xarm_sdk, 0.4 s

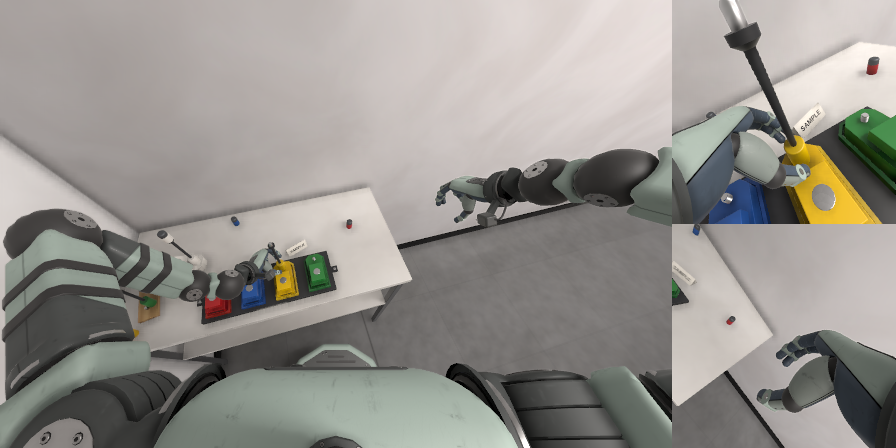R 450 -271 1131, 0 0 -100, 91 42 0, 43, tips 13 11 104, 20 67 106, 6 67 105, -8 34 55. L 424 188 875, 12 -48 -87, -97 -24 0, 42, tips 13 -12 104, 20 -66 105, 5 -66 105, -9 -34 55. Base. Head 0 56. Camera 125 0 1555, 56 0 -83, 0 -100 0
right.set_servo_cartesian([449.7, -270.9, 1131.1, 179.8, -0.2, 114.7])
right.set_gripper_position(458)
right.move_thumb(12.9, 11.0, 104.3)
right.move_index(20.0, 67.2, 105.6)
right.move_middle(5.6, 66.9, 105.1)
right.move_ring(-8.1, 33.5, 55.5)
left.set_servo_cartesian([423.9, 188.0, 875.4, -179.8, -29.6, -76.1])
left.set_gripper_position(438)
left.move_thumb(12.8, -12.2, 104.1)
left.move_index(19.8, -66.4, 105.3)
left.move_middle(4.8, -66.3, 105.1)
left.move_ring(-8.6, -33.5, 55.0)
base.move(0.0, 0.0, 0.0)
head.move(-0.1, 56.0)

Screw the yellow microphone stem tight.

right.set_servo_cartesian([450.0, -271.0, 1131.0, 179.8, -0.3, 114.7])
right.set_gripper_position(461)
right.move_thumb(13.1, 10.9, 104.2)
right.move_index(20.1, 67.4, 105.6)
right.move_middle(5.5, 66.9, 105.1)
right.move_ring(-8.1, 33.5, 55.6)
left.set_servo_cartesian([424.9, 184.8, 874.8, -179.9, -29.6, -75.6])
left.set_gripper_position(309)
left.move_thumb(12.9, -18.6, 104.1)
left.move_index(19.8, -58.7, 105.3)
left.move_middle(4.8, -58.9, 105.1)
left.move_ring(-8.6, -33.8, 54.4)
base.move(0.0, 0.1, 0.0)
